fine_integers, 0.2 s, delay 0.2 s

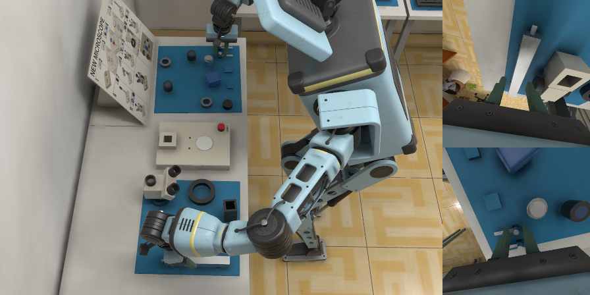R 379 -359 32, 5 0 -100, 100 2 5, 26. L 450 465 67, -42 1 -91, -1 -100 0, 42. Base. Camera 370 1084 1585, 0 -55 -84, -100 -1 1
37851,-35913,3164,21717,22215,626,2605,44987,46533,6676,-30618,214,6729,4159,0,0,0

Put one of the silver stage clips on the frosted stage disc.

37771,-35884,2816,21714,22220,680,5,44963,46529,6663,-30619,214,6729,4159,-7,9,-1
